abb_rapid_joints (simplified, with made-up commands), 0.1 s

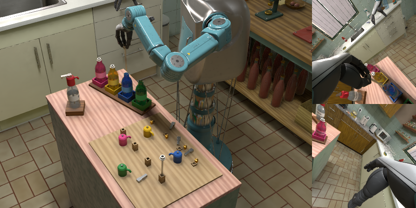R joints 26 123 -38 132 82 -30 39, 357 -425 1124, 0 0 -100, 100 0 0, 96, tips 15 -12 123, 21 106 124, 4 106 125. L joints 82 40 -57 112 85 -81 10, 439 95 1192, 0 0 -100, -50 86 0, 11, tips 15 -34 125, 24 -59 125, 7 -62 125. Torso joints 394. Base. Camera 609 1622 2098, -16 -76 -63, -98 20 0
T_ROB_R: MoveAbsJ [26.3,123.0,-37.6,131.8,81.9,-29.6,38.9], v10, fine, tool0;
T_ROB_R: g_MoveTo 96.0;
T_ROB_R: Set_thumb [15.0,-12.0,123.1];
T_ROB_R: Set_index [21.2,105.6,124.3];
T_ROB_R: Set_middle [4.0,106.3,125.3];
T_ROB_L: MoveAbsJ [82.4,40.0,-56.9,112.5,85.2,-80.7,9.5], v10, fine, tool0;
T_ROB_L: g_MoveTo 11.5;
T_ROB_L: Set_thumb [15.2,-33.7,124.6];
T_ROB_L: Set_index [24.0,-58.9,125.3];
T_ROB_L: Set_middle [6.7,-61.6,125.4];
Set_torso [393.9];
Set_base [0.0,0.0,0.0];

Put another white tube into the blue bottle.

T_ROB_R: MoveAbsJ [26.3,123.0,-37.6,131.8,81.9,-29.7,39.0], v10, fine, tool0;
T_ROB_L: MoveAbsJ [81.7,40.5,-56.8,112.7,85.0,-80.2,9.0], v30, fine, tool0;
T_ROB_L: g_MoveTo 0.0;
T_ROB_L: Set_thumb [16.1,-40.8,122.8];
T_ROB_L: Set_index [23.6,-56.7,124.6];
T_ROB_L: Set_middle [6.5,-57.7,123.7];
Set_base [-0.1,0.1,0.0];
